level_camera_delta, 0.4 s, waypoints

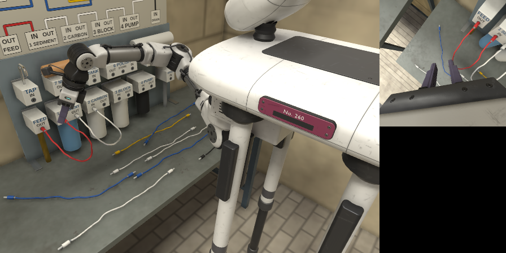R -406 504 801, -42 90 -7, -16 0 99, 28. Base. Camera 855, 2 55 83, 100 -3 0

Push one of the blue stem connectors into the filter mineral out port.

R594476484499431499500 B500500500
